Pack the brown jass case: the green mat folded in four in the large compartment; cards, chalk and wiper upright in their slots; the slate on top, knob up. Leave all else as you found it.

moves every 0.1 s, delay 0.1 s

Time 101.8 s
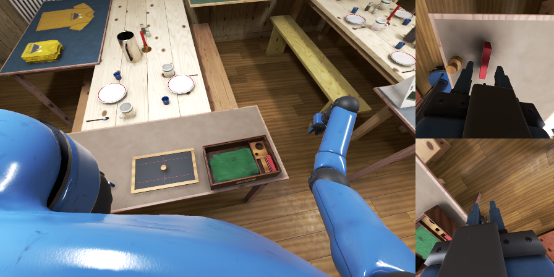C559 R625679366504598517598500479022e584625286 L312696299500600500498500600046e388626277

L503516501
L502516500
L502514500
L501511500
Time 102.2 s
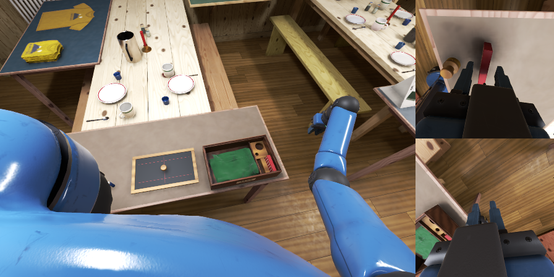C559 R625679366504598517598500479022e585625286 L314703299500600500497500600046e388626277

L500507500
hold
hold
L500499500500500500496
hold
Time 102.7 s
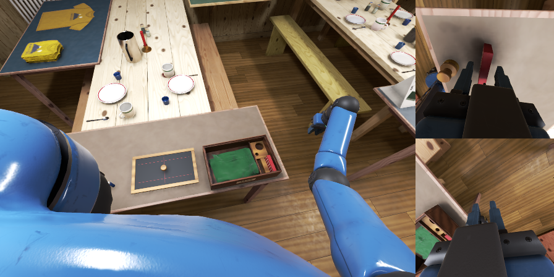C559 R625679366504598517598500479022e585625286 L314706299500600500497500600046e388625278

hold
L500500500500500500496
hold
L500500499500500500496
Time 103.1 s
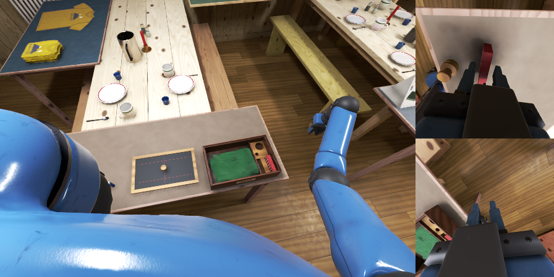C559 R625679366504598517598500479022e585625286 L314706299500600500497500600038e387625278

hold
L500500500500500500496
hold
L500499500500500500496
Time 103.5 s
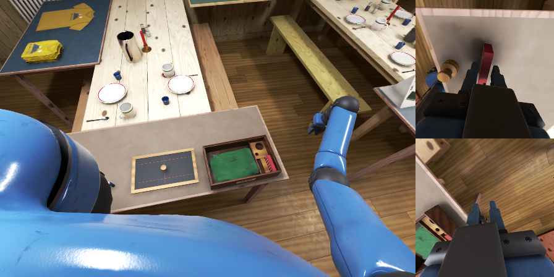C559 R625679366504598517598500479022e585625286 L314706299500600500497500600030e387625278

hold
L500500500500500500496
hold
L500499500500500500496
